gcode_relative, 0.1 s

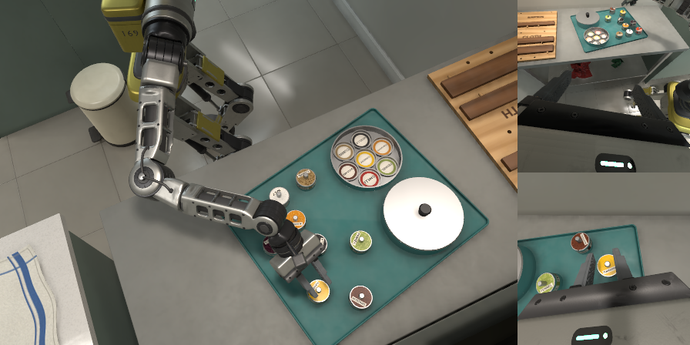R 413 -721 98, 50 -53 -68, -73 -68 0, 32. L 377 163 347, 18 -80 -58, -98 -12 -13, 110. Camera 374 -933 1142, -9 43 -90, 100 2 -9

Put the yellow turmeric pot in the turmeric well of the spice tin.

T1 G91 G1 X-0.2 Y-0.2 Z-0.6
